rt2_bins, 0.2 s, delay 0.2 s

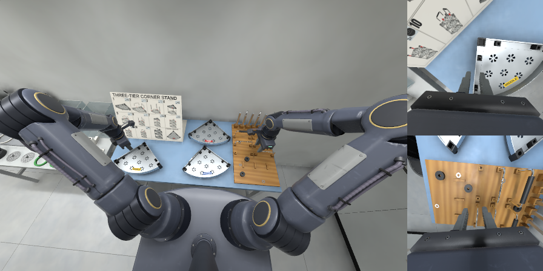R 420 -264 131, 0 0 -100, 99 17 0, 32. L 391 473 81, 0 0 -100, -71 -71 0, 20. Base. Camera 43 6 785, 55 4 -84, 8 -100 0

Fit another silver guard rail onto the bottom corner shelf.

0 130 113 119 128 128 120 180 128 128 128 128 128 128 208 128 128 128
